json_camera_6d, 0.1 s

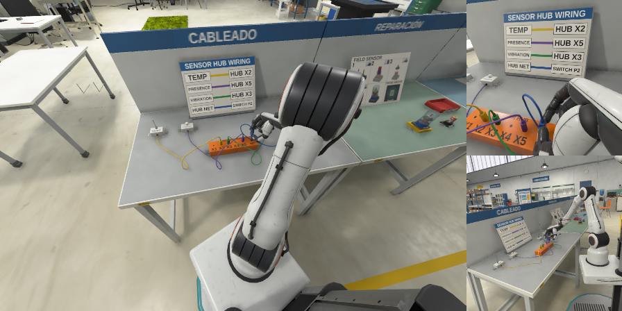R 96 -97 850, -59 58 55, -17 -77 62, 1, tips 25 51 154, 26 82 157, 9 64 89, -14 61 79, -31 60 72. Base. Camera 659, 0 -64 -77
{"arm": {"position": [0.096, -0.097, 0.850], "rotation": [-0.785, -0.271, -0.557, -0.175, -0.765, 0.619], "gripper": 0.001, "thumb": [0.025, 0.051, 0.154], "index": [0.026, 0.082, 0.157], "middle": [0.009, 0.064, 0.089], "ring": [-0.014, 0.061, 0.079], "little": [-0.031, 0.060, 0.072]}, "base": [0.000, 0.000, 0.000]}

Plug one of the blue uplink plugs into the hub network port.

{"arm": {"position": [0.096, -0.095, 0.854], "rotation": [-0.786, -0.272, -0.555, -0.169, -0.769, 0.617], "gripper": 0.000, "thumb": [0.026, 0.057, 0.151], "index": [0.027, 0.075, 0.154], "middle": [0.009, 0.064, 0.089], "ring": [-0.014, 0.062, 0.079], "little": [-0.030, 0.059, 0.072]}, "base": [0.000, 0.000, 0.000]}
